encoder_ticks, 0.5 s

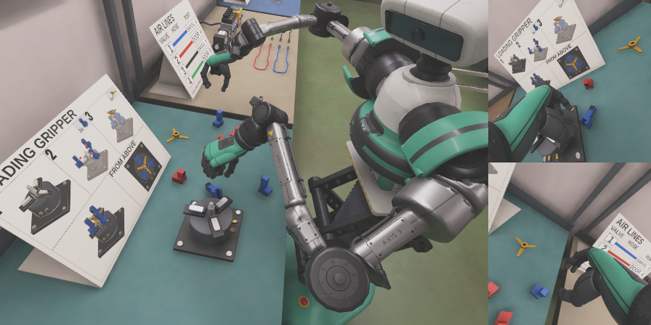R joints 110 74 -101 118 -120 73 -112, 514 -307 150, 1 0 -100, 95 -32 1, 41, tips 15 19 124, 24 75 125, 6 75 125, -10 40 66, -21 39 60. L joints 64 34 -61 119 33 -100 70, 477 60 105, 0 0 -100, -100 -7 0, 17, tips 15 -24 124, 15 -69 125, 7 -43 74, -10 -40 65, -22 -40 59. Torso joints 255. Base. Camera 461 548 634, -7 -71 -70, -99 0 10
3296,2888,898,3390,680,2880,771,41,15,19,124,24,75,125,6,75,125,-10,40,66,-21,39,60,2774,2430,1350,3408,2422,908,2840,17,15,-24,124,15,-69,125,7,-43,74,-10,-40,65,-22,-40,59,255,0,0,2048

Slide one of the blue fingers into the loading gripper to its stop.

3296,2888,898,3390,680,2880,770,41,15,19,124,24,75,125,6,74,125,-10,40,66,-21,39,60,2825,2281,1304,3264,2369,745,3023,20,15,-22,124,15,-72,125,6,-43,74,-10,-40,66,-21,-39,59,255,0,0,2048
